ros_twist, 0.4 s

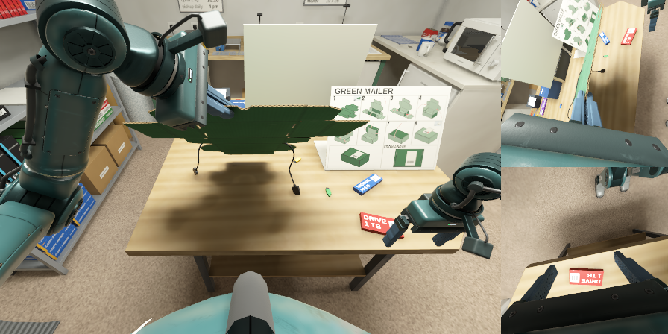R 349 -370 113, 0 0 -100, -1 100 0, 105. L 448 42 384, 54 -50 -67, -78 -1 -63, 3. Base. Head 0 43. Camera 112 0 560, 73 0 -68, 0 -100 0

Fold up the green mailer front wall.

right_twist: {linear: {x: 0.000, y: 0.000, z: 0.000}, angular: {x: 0.00, y: 0.00, z: 0.00}}
right_gripper: {position: 0.105}
left_twist: {linear: {x: 0.049, y: 0.001, z: -0.116}, angular: {x: 0.00, y: -0.37, z: 0.01}}
left_gripper: {position: 0.000}
cmd_vel: {linear: {x: 0.000, y: 0.000}, angular: {z: 0.000}}
head: {pan: 0.00, tilt: 0.00}
